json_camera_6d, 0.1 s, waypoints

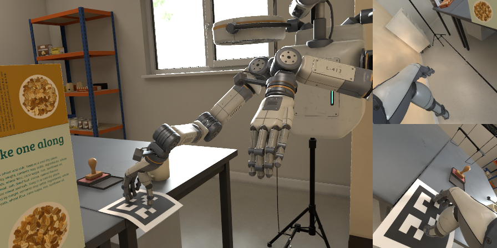R -143 227 965, 4 99 16, -84 -5 54, 69, tips 16 6 124, 21 88 125, 4 90 125, -12 88 121, -28 90 109. L 164 79 666, 7 98 17, 53 -18 83, 96, tips 15 12 123, 21 -106 124, 4 -106 125, -13 -107 122, -28 -104 102. Camera 1136, -7 -98 -17
{"right": {"position": [-0.143, 0.227, 0.965], "rotation": [-0.540, 0.160, -0.827, -0.841, -0.055, 0.539], "gripper": 0.069, "thumb": [0.016, 0.006, 0.124], "index": [0.021, 0.088, 0.125], "middle": [0.004, 0.090, 0.125], "ring": [-0.012, 0.088, 0.121], "little": [-0.028, 0.090, 0.109]}, "left": {"position": [0.164, 0.079, 0.666], "rotation": [-0.842, -0.038, 0.538, 0.535, -0.183, 0.825], "gripper": 0.096, "thumb": [0.015, 0.012, 0.123], "index": [0.021, -0.106, 0.124], "middle": [0.004, -0.106, 0.125], "ring": [-0.013, -0.107, 0.122], "little": [-0.028, -0.104, 0.102]}}

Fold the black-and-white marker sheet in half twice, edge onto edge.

{"right": {"position": [-0.125, 0.233, 0.956], "rotation": [-0.538, 0.165, -0.826, -0.841, -0.038, 0.540], "gripper": 0.067, "thumb": [0.016, 0.005, 0.124], "index": [0.021, 0.088, 0.125], "middle": [0.004, 0.087, 0.125], "ring": [-0.012, 0.088, 0.121], "little": [-0.028, 0.090, 0.109]}, "left": {"position": [0.164, 0.080, 0.666], "rotation": [-0.843, -0.038, 0.537, 0.534, -0.183, 0.825], "gripper": 0.096, "thumb": [0.015, 0.012, 0.123], "index": [0.021, -0.106, 0.124], "middle": [0.004, -0.106, 0.125], "ring": [-0.013, -0.107, 0.122], "little": [-0.028, -0.104, 0.102]}}
